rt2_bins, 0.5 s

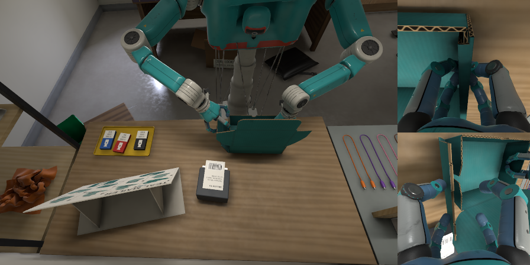R 483 -168 143, 2 53 -85, 73 57 37, 64, tips 0 -40 123, 37 0 123, 0 37 123, -38 0 123. L 485 94 38, 11 -1 -99, -67 73 -8, 10, tips 0 12 122, 11 0 122, 0 -12 123, -12 0 122. Base. Camera 935 -213 810, -52 -6 -85, 0 100 -7

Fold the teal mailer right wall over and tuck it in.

0 129 141 131 126 127 127 81 128 118 128 137 128 128 128 137 128 121 128 128 128 128 128 128 128 128 255 128 128 128 128 128 128 128 128 128 128 128 128 128 128 128
